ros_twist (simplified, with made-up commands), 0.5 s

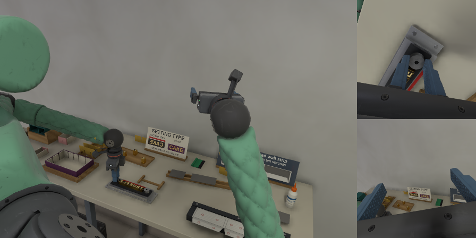R 618 -66 592, 64 77 -7, 76 -64 -5, 110. L 539 397 52, 0 0 -100, 75 66 0, 24. Camera 24 -533 859, 63 65 -43, 73 -68 4

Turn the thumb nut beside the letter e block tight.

right_twist: {linear: {x: 0.000, y: -0.001, z: 0.000}, angular: {x: 0.00, y: 0.00, z: 0.00}}
right_gripper: {position: 0.110}
left_twist: {linear: {x: -0.001, y: 0.000, z: 0.000}, angular: {x: -0.01, y: 0.00, z: -2.07}}
left_gripper: {position: 0.000}
